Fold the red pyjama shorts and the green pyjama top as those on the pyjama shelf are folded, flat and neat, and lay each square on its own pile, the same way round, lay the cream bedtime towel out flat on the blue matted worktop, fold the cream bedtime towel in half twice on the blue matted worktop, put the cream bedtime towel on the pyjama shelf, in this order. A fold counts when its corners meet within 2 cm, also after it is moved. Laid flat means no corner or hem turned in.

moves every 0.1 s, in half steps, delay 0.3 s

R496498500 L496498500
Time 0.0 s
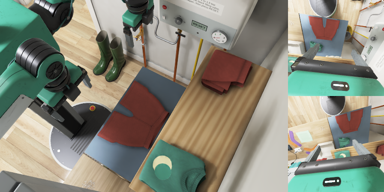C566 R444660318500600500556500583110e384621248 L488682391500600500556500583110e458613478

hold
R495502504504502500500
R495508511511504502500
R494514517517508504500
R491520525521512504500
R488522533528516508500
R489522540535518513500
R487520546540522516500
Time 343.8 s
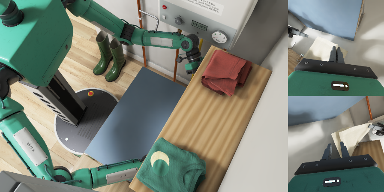C566 R542777315587516546459474587029e408737272 L560773382533557425576531557003e462774463

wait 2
R498498503500500500505
R506498513500496500500
R513496525501492498505
R519494529503490499500
R518498531503492499504
R518496528501492498500
R513498527501492498504
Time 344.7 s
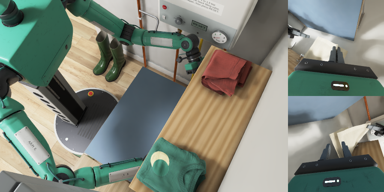C566 R544777319585515550455474585038e410736273 L560773382533557425576530557003e462774463

R516496527504490498500
R517498525503492499500
R519498526501494498500
R518498523
R519500522500500500500
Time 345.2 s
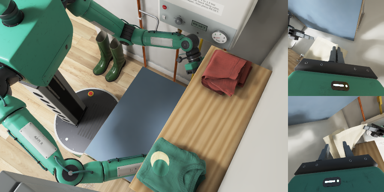C566 R549777326581513557448472581046e418735279 L560773382533557425576530557003e462774463

R521502518
R523502517
R522504514
R513500509
R502498504
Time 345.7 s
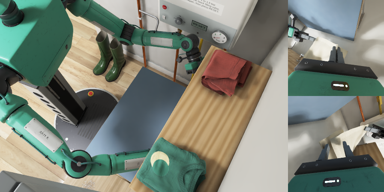C566 R556778331580513558446472580046e425735286 L560773382533557425576530557003e462774463

hold
hold
hold
hold
hold
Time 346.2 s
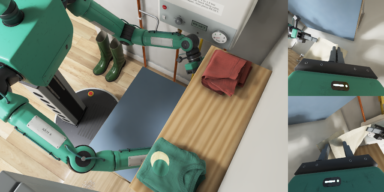C566 R558778333580513558447472580046e428735291 L560773382533557425576530557003e462774463

R497498501500500500490
R497498501500500500490
hold
R496496500500500500503
R496496500500500500494
hold
R496498502
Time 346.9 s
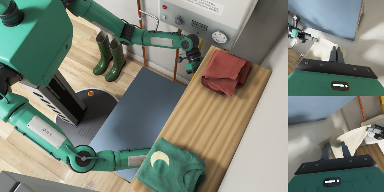C566 R559778333580513558447472580036e428735291 L560773383533557425576531557003e462774463

hold
R497498501500500500492
hold
hold
hold
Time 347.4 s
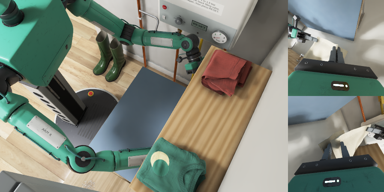C566 R558778333580513558447472580030e428735291 L560773382533557425576531557003e462774463

R496496502500500500492
hold
R497498501
hold
R497498501500500500495
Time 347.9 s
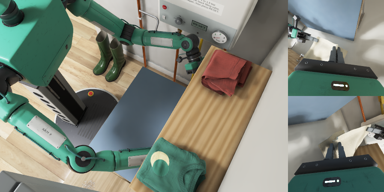C566 R558778333580513558447472580014e428735291 L560773382533557425576531557003e462774463

hold
hold
hold
R496496500500500500495
hold
